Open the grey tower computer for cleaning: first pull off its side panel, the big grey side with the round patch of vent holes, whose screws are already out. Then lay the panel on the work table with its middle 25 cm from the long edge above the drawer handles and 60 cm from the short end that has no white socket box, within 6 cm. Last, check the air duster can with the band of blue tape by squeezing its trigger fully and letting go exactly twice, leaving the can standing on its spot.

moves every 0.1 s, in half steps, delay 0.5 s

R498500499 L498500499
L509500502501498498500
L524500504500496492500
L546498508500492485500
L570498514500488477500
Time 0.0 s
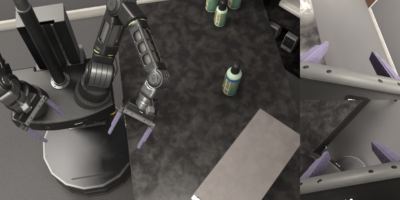C564 R390853396551583478453505412110e319796487 L457851381450565443413465535110e457798497

L588498518501486473500
L596498520500484471500e482500509
L598498519500482469500e484500509
L600496518500482469500e483496505
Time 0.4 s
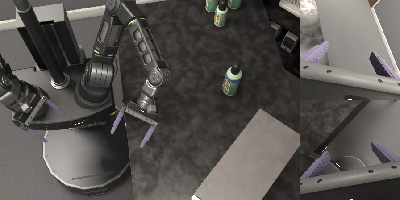C564 R390853396551583478453504412110e319796487 L463852382456568441410470532110e456798498

L600496518500482469500e484494500
L601496520502482468500e483494498
L599494521502482468500
L599494521500482469500
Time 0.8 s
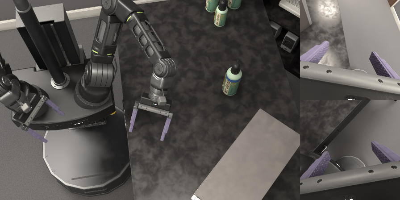C564 R390853396551583478453504412110e319796487 L484851387478575437403490521110e452798500

L601494520500482469500
L601494520500482469500
L599494521500482469500e497490488
L599492523501482466500e498490486
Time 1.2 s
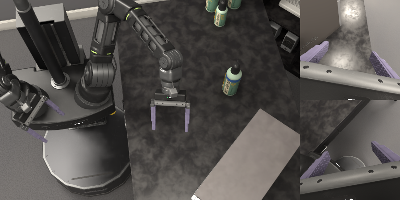C564 R390853396551583478453504412110e319796487 L506850391504577436401513509110e448796499

R500500500 L599492523501482466500
L599492523500482469500
L597492521500482469500
L593490522500482469500
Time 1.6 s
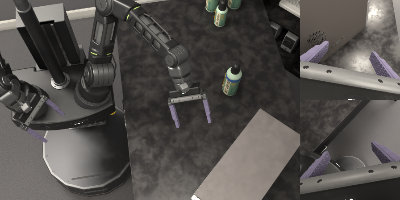C564 R390853396551583478453504412110e319796487 L528849396530573438406535496110e447794496

L584490519499484473500
L575492517500486475500
L558494513499488480500
L538494509500492485500
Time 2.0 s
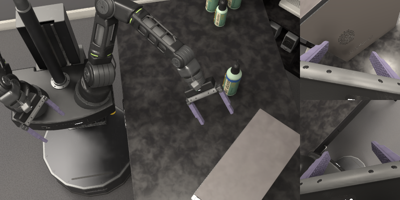C564 R390853396551583477453504412110e319796487 L551848401553563444418555485110e448791491

L520496505
hold
hold
hold
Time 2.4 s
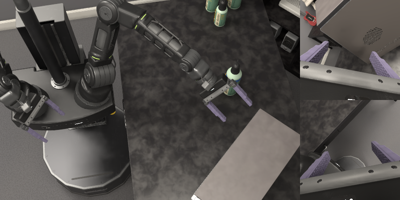C564 R390853396551583477453504412110e319796487 L567846405569552450431569477110e451789483

hold
hold
L498498499
hold
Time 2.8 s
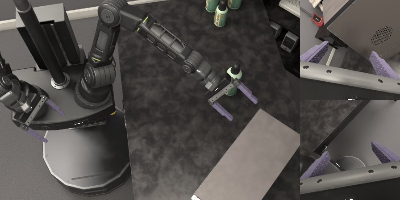C564 R390853396551583478453504412110e319796487 L570846406571550451434571476110e451788481

L496498499
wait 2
L499498498
L508504490
L518514481
L524520475
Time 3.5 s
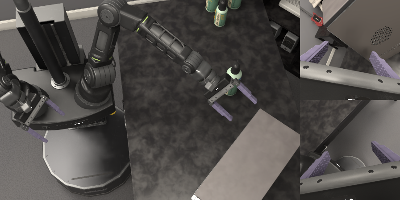C564 R390853396551583478453504412110e319796487 L569846406571550451434571476110e451788481

L526520474
L522518475
L518514476
L509510479
L501506481
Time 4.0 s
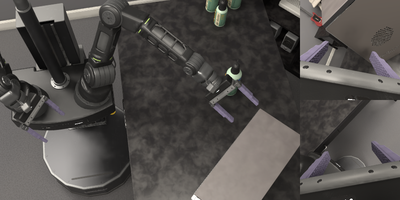C564 R390853396551583478453504412110e319796487 L572848403571550451433571476110e456789478

L494502485
L489498489
L485500492499500498500
L486502493499500496500
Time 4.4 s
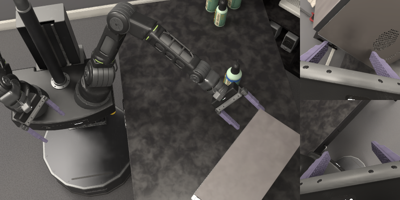C564 R391853396551583478453504412110e319796487 L577852398571550451433571476110e461789472

L484506496499502496500
L484508500499504496500
L480510503498502494500
L475508507496502493500
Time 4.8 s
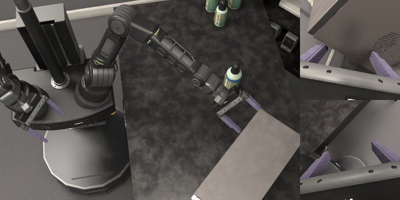C564 R391853396551583478454504412110e319796487 L577853396572550452434570475110e460789470

L469506508495502491500
L469504508495502489500
L469504506495504489500e484498519
L471502508495504491500
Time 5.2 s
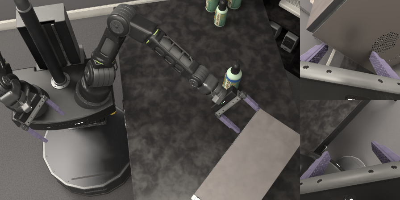C564 R390853396551583478453504412110e319796487 L576854397573547450435572473110e459789472

L483500513496504493500
L495498518
L500496515
L502496506499500498500
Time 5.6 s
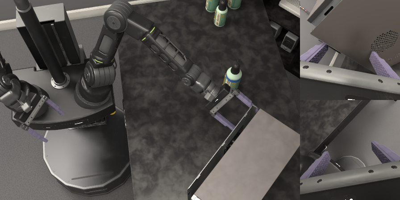C564 R390853396551583478453504412110e319796487 L571855401576539449441574469110e456788476

R498500499
L498500499
hold
hold
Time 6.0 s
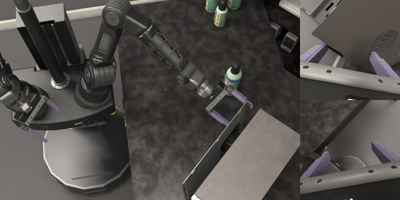C564 R390853396551583478453504412110e319796487 L569855405577535446443576468110e455789481

L498488499504500501500
L496476501507502502500
L495460505511504503500
L494448508516506504500
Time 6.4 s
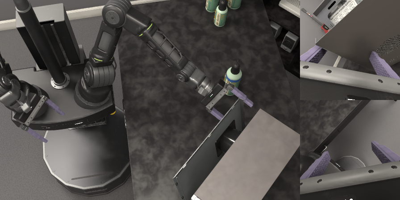C564 R390853396551583478454504412110e319796487 L569855405577534446444576467110e455789481

L492440508518506505500
L486442504521508507470
L479454493523508508500
L471466483525510510500e497498495
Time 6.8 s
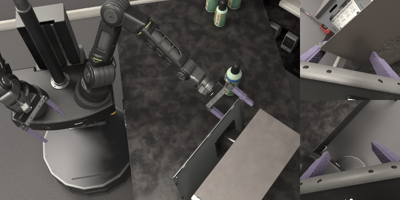C564 R390853396551583478453504412110e319796487 L569851406575539447442577473110e452789483

L462478475530510511500e503496487
L456484468530512511500
L455492463528512511460
L454502459530512513461
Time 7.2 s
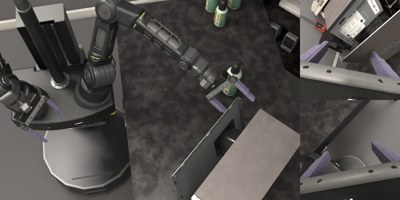C564 R390853396551583478453504412110e319796487 L566839407570550450437577488110e448789486

L454512459530512513500
L453518457530512513500
L455522456532512510500
L455522456530512511486
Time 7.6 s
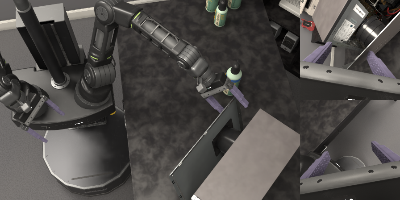C564 R390853396551583477453504412110e319796487 L558836401562567458431571512085e449788482

L455522456530510511500
L454520454530510511500
L454522452528510511500
L456520454523510510481
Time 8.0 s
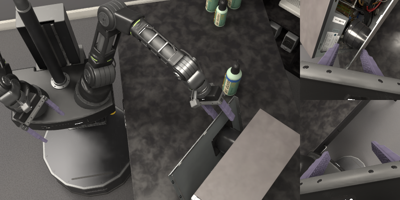C564 R390853396551583477453504412110e319796487 L548839393552580471427560534055e453786473

L461516465519508507500
L469512477514506505465
L478508494509502502500
L482506503
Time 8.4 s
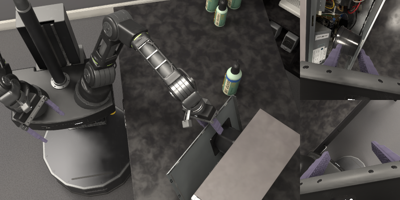C564 R390853396551583477453504412110e319796487 L538844384543589486426544552044e458787460

L485506506
L489502507
L491502505498500499500
L493502504
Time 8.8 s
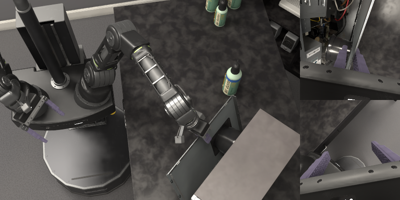C564 R390853395551583478453504412110e319796487 L532847379539592495427534559009e460788454

L494500502
hold
hold
L496492501
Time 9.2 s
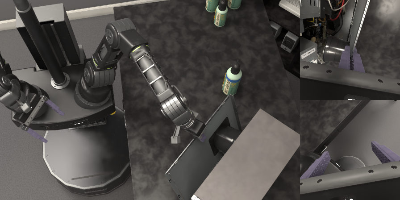C564 R390853396551583478453504412110e319796487 L529848381539592495427534560005e459787456

L491486505
R498498501 L481478515500502500500
L472472528498506501500
L463472545497510497500
L455474562498514494500
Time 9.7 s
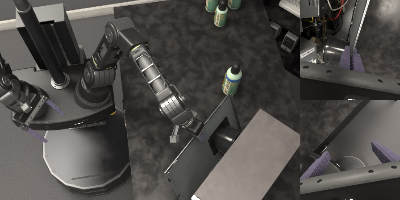C564 R390853395551583478453504412110e319796487 L529848381540592495428534560005e459787457

L456480574499520496500
L462486581498526499500
L468488589497530497500
L474488594497532495500
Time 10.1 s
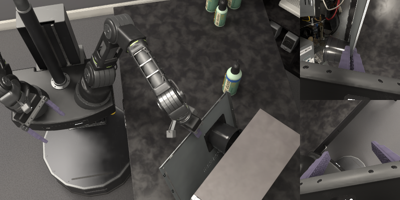C564 R390853395551583478453505412110e319796487 L524845387537592493430533563005e456786465

L476492594497532495500
L478496593497532497500e440542585
L479498591495532497500e430540571
L481498590493532496500e425540562
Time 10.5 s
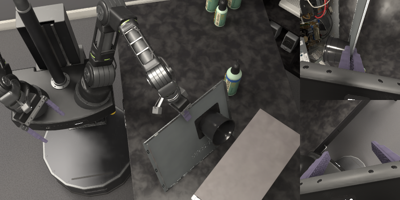C564 R390853395551583478454505412110e319796487 L515843404536592485444534576005e448789487

L482500586492530494500e423536546
L484502579493526496500e427528528
L487500559495520497500e445516511
L491496538497512497500e461508502
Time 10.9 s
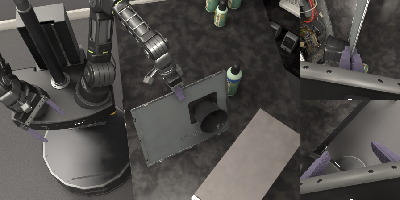C564 R390853396551583478454505412110e319796487 L511844425531592474466536587005e436798506

L496494516497504497500e477504500
Le488504503
hold
L499494498495500497500
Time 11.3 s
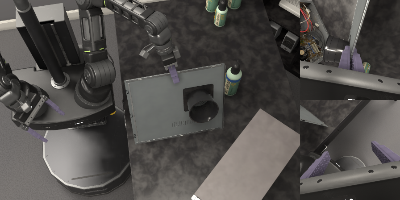C564 R390853396551583478453504412110e319796487 L507846442525590465486539591005e423804512

L498494499493500498500
L498492499
L498492499
L497500505493500496500
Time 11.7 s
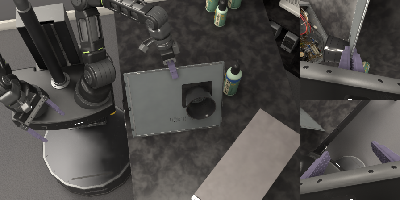C564 R390853396551583478453504412110e319796487 L507846444525590465488539591005e420804512

L497508511489500497500
L494518522487500497500
L492530531482500496500
L492534539481500497500
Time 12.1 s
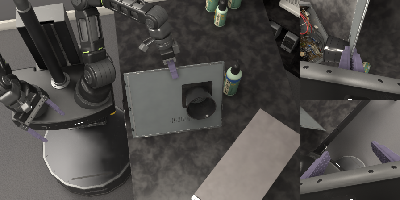C564 R390853396551583478453504412110e319796487 L507846444525590464488540591005e420804512

L492530539479500497500e467538515
L494516524e464496483
Le470460456
Le478442442
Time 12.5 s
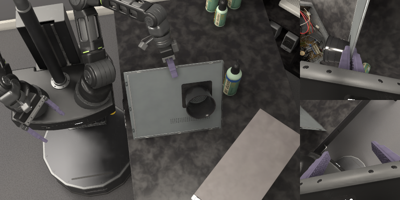C564 R390853396551583478453504412110e319796487 L507852449527586457490547587005e415811517

Le480442435
Le477428415
Le488444425
Le489440412
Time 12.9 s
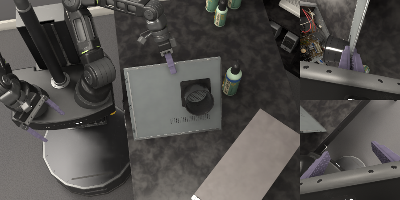C564 R390853396551583477453504412110e319796487 L506856455528581449491555583005e407812516

L499504504498498501540e486430394
L497518521490498501540e496474454
L493534541481498499540e496508507
L493542552477498500540e497522534
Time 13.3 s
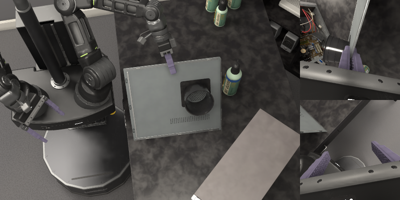C564 R390853396551583477453504412110e319796487 L506856455528582449491555583005e405804507

L493544550477498500540
L494550547482496501500
L496556547485494504500e514516529
L496562547489494507500e521510525
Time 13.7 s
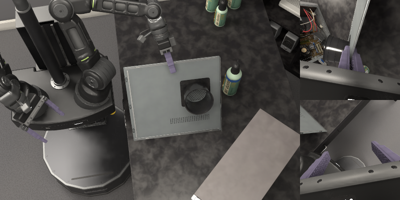C564 R390853396551583478454505412110e319796487 L505860460528577443491562578015e402797496

L496568547496492507500e523512525
L497572544498492507500e521514525
L496574538500494506500
L495576535502494508500
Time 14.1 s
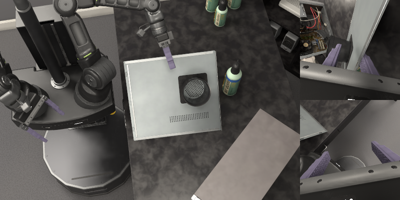C564 R390853396551583478454505412110e319796487 L505871471530567432489573567056e404803505

L494576531502492508500
L494572524500494506500
L496566518502496506500
L497560513502494506500
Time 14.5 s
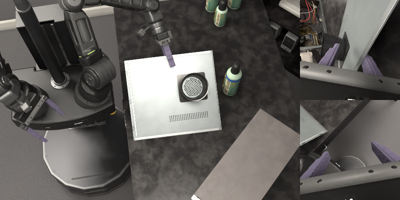C564 R390853396551583478454504412110e319796487 L504887482531565430482576563056e409807511

L497552511502494506500
L493540512502496506500
L492530517
L489516522
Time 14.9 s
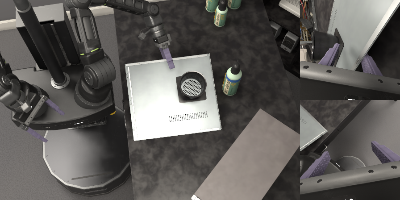C564 R390853396551583478454504412110e319796487 L504903488532565431476576561056e413812518

L486506525
L485498529
L485496527
L485498527
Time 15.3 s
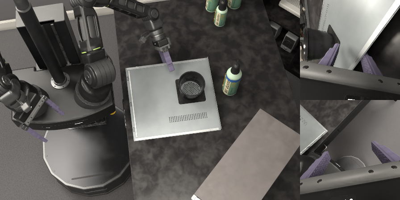C564 R390853396551583478453504412110e319796487 L503913491532566432472575560056e416817522

L485500523
L490500517
L494498510
hold
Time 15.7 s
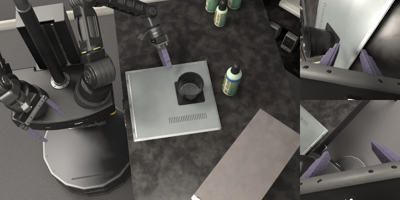C564 R390853396551583478453504412110e319796487 L500914498532566432472575560055e414818522

hold
L499500498
hold
hold
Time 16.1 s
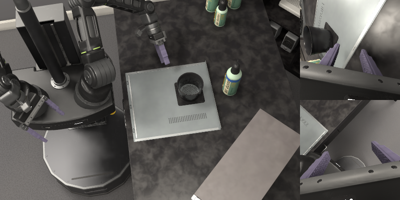C564 R390853396551583477453504412110e319796487 L498914502532567433472574561055e413818522

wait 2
L501488498
L501474496498498501525
L504458493497494503500
L512448491493490506500
L523448485486484510500
L530452481481478513500
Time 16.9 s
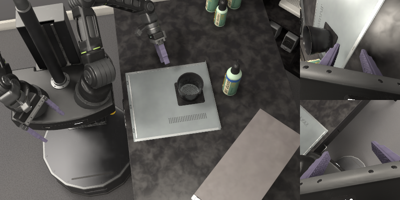C564 R390853396551583477453504412110e319796487 L498914502531567433472574561055e413818522

L534454480479476514500
L536456480479474514500
L536458480479472516500
L536460480479474516500
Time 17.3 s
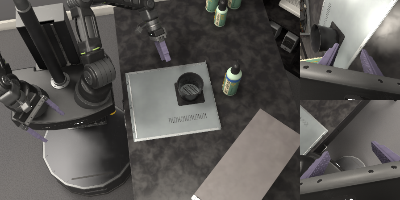C564 R390853396551583477453504412110e319796487 L500904501533565432466576556067e413813518

L536462480479474514500
L536464480481474513500
L536464480481474515500
L536466480479472516500
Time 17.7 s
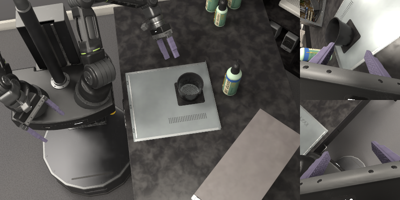C564 R390853396551583477453504412110e319796487 L508894497539559429448578536080e416809516

L536468480479472514500
L537470482479474514500
L537472482479474514500
L536472480481474515500
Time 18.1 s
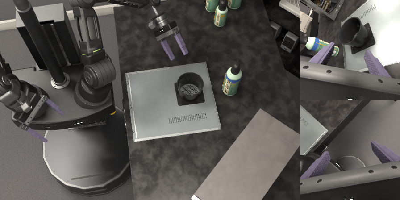C564 R390853396551583477453504412110e319796487 L516886493547553430434574512080e418805512

L536474480481474515500
L537476482479472514500
L535478482479472514500
L535478482481474515500
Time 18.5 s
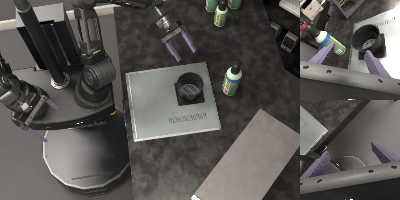C564 R390853396551583477453504412110e319796487 L524880489555549432425565486080e420802509

L537480482481474515500
L535482482479474514500
L535484482479474514500
L535486482481472515500
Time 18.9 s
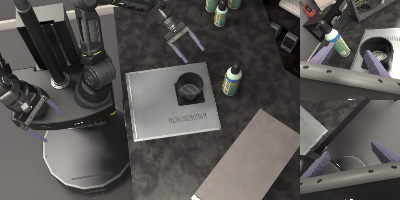C564 R390853396551583477453504412110e319796487 L533875485563546437424552462080e422798505

L535486482481472515500
L535488482481474513500
L535490484479474514500
L535492482479474516500
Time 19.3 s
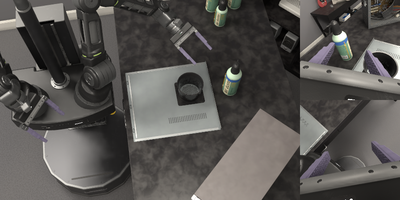C564 R390853396551583477453504412110e319796487 L541871482569544443428535440080e425795501

L535492482481474515500
L533494483481472513500
L531496485481474513500
L529498486483476513500
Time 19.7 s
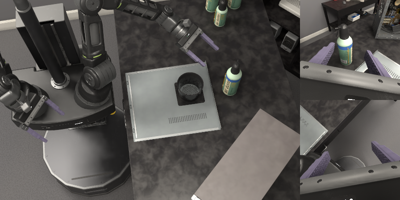C564 R390853396551583477453504412110e319796487 L549868478575545451439517423080e429792497

L522498488488482509500
L512498492491488506500
L505498497
hold
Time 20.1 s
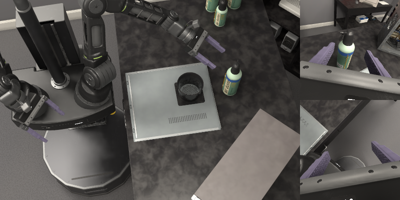C564 R390853396551583477453504412110e319796487 L557867475578547459455497411080e433790492

hold
hold
hold
hold
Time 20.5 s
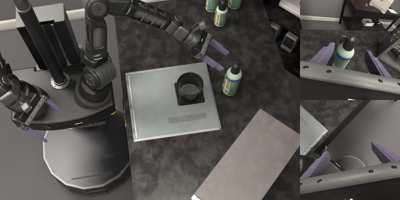C564 R390853396551583477453504412110e319796487 L561867473579550464467486407080e436789490

L498496499
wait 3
L509506495500500500494
L521512492500500500492
L532518487e538508509
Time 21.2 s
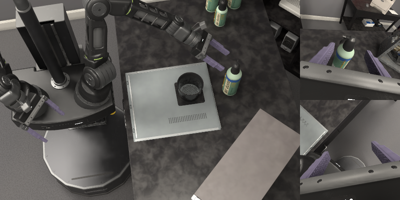C564 R390853396551583478453504412110e319796487 L561867473579549464467486407080e435789490

L538520486
L534520487
L527518486
L525516487
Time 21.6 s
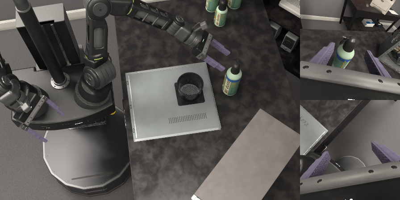C564 R390853396551583478453504412110e319796487 L563868472579549464467486407078e438789490

L525514487
L520512488
L514508492
hold
